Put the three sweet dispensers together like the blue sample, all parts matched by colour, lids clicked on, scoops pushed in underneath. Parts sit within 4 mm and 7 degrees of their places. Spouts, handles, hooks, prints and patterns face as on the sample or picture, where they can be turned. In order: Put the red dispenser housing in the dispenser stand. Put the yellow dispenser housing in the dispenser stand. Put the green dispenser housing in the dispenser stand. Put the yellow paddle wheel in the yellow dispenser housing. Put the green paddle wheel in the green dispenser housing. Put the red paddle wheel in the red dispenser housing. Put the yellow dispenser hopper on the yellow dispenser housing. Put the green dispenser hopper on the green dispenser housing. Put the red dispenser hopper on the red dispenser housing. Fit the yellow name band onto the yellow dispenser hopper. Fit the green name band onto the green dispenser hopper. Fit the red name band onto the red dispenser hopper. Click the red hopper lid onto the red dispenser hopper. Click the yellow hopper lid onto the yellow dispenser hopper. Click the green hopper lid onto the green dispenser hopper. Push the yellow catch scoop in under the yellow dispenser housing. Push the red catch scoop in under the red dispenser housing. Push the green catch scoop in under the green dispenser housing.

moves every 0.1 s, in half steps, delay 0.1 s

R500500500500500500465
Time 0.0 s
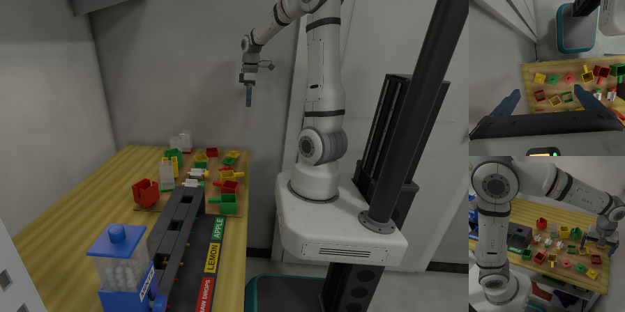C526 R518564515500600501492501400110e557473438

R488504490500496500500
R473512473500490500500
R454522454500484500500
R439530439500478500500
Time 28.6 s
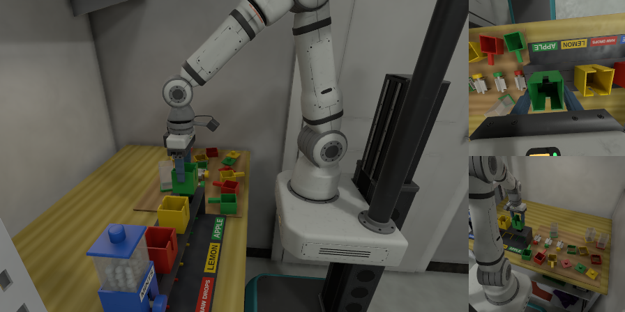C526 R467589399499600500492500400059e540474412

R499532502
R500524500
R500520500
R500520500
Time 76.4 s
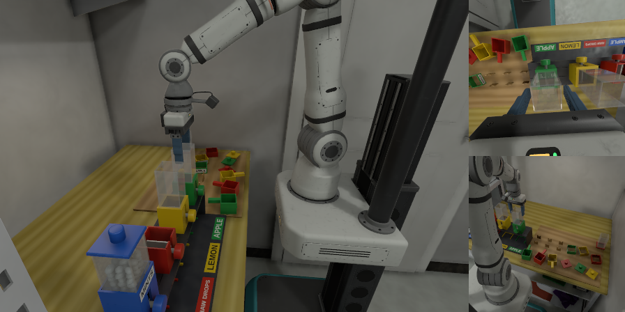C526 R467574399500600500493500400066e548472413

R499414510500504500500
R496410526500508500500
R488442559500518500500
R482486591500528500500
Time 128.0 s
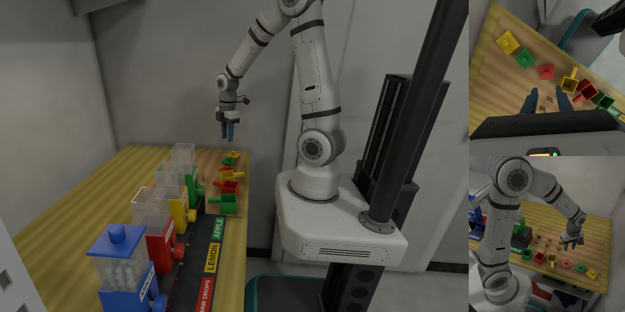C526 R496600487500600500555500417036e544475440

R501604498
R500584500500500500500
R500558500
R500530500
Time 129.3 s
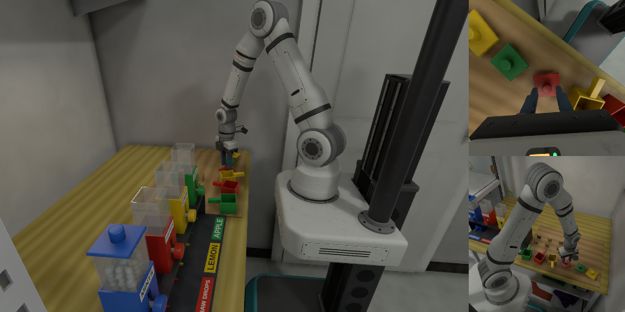C526 R495630487500600500555500417036e525489458

R500518500
R500510500
hold
R501502498500500500492
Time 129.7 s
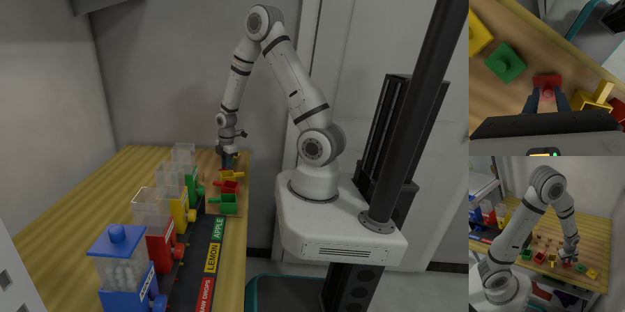C526 R495633487500600500555500417028e523491459

hold
R500502500500500500492
hold
R500502500498500499492
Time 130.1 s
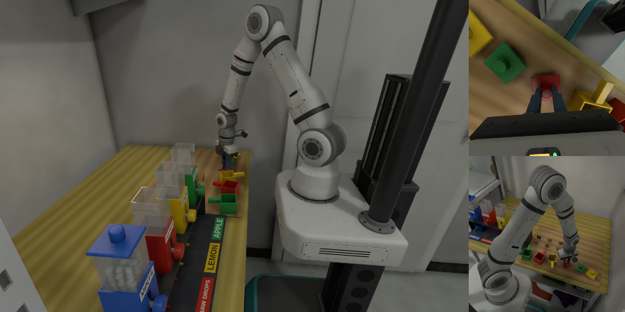C526 R495633487500600500555501417020e523491459

hold
hold
R500474500
R500444500
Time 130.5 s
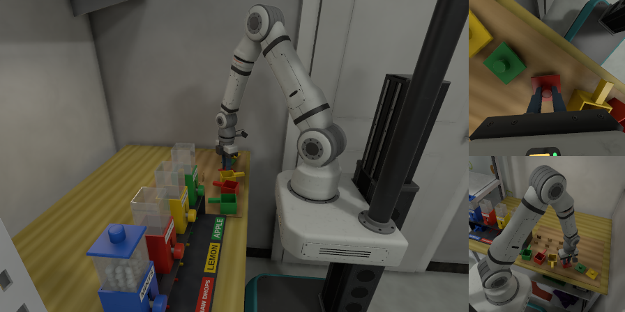C526 R495633487500600500555500417019e523491459

R500412500
R500394500
R499386502
R500386500
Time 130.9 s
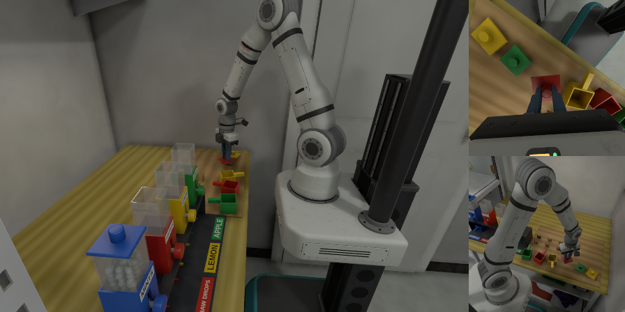C526 R495616487500600500555500417019e533482450

R501386498
R497386495
R495390482500502500500
R491398463498504499500
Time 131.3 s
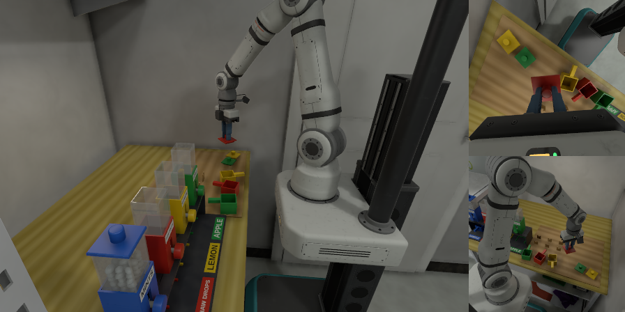C526 R495589486500600500555500416019e549473434

R486412439498508499500
R482428419496512499500
R478448403496514501500
R476466396495514503500
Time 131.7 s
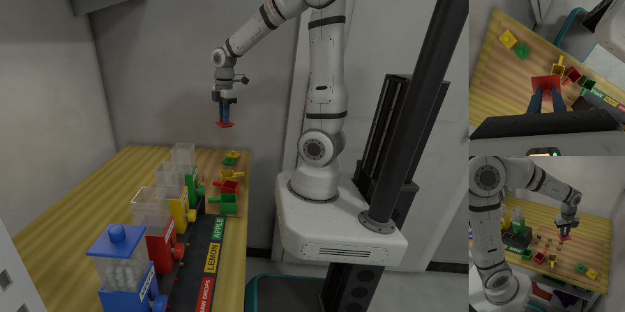C526 R492573474500600499550499414019e557471425

R475478392495514503500
R477482388494516500500
R475482387494516500500
R474482389495516503500
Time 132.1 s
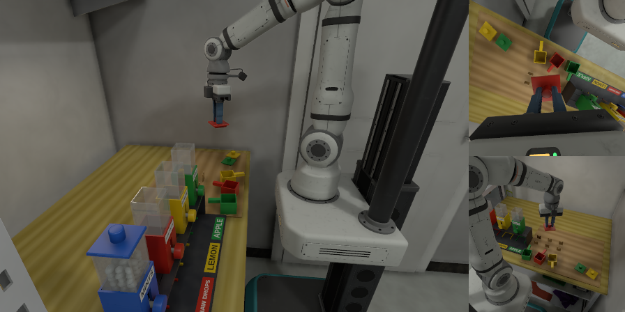C526 R487566449499600496539497408019e566470418

R474482389495516503500
R475482387495516503500
R473482387495514503500
R473484387495514503500
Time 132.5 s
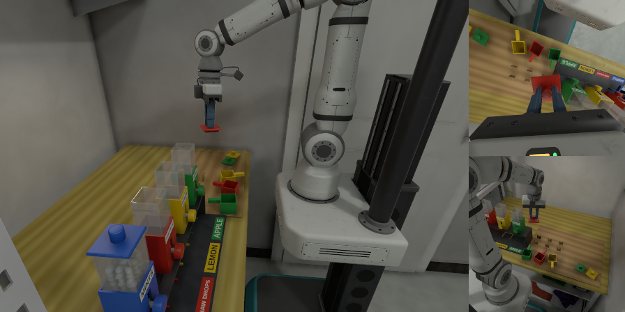C526 R482563428497600494530495405019e568470417

R474484389495516503500
R474484389495516503500
R472482389495516503500
R473482387495516503500
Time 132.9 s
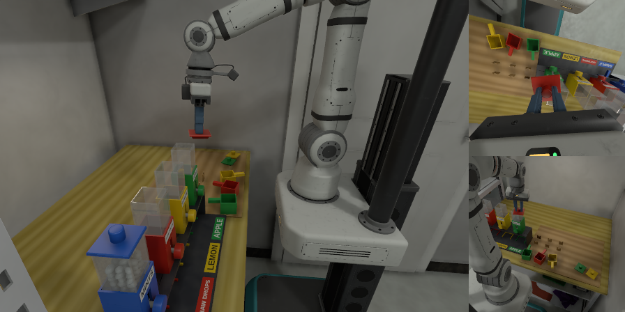C526 R477559405494600492519493402019e567470417

R473484387495516503500
R473484387494514505500
R472482389494514505500
R472482389495516503500
